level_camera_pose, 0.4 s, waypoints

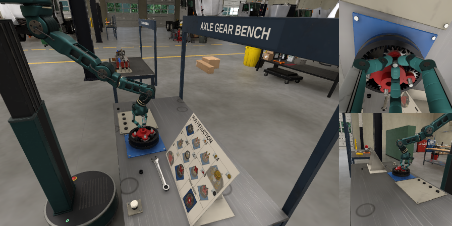R -164 618 940, 6 100 -1, 100 -6 3, 12, tips 0 -15 151, 12 7 151, -12 7 151. Base. Camera 708, 1 49 87, 100 -2 0
R459655485506600499600494503012t500500500i500500500m500500500 B500500500

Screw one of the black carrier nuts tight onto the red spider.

R459655485506600499561496421030t500533476i466480470m536479467
